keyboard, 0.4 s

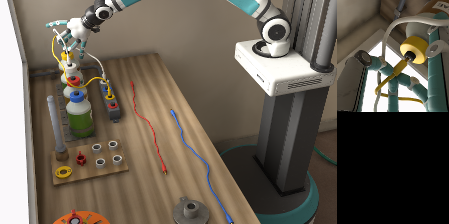R -439 783 1557, -75 66 10, -13 0 -99, 6, tips 0 -12 133, 94 -31 144, 6 11 133, -4 7 129, -89 -29 145. Base. Camera 998, 0 59 81, 100 0 0

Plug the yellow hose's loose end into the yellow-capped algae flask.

> d1 r2 i1 j2 x6 thumb 0 2 -1 index 1 -1 -1 middle -1 -3 -2 ring 1 -2 -1
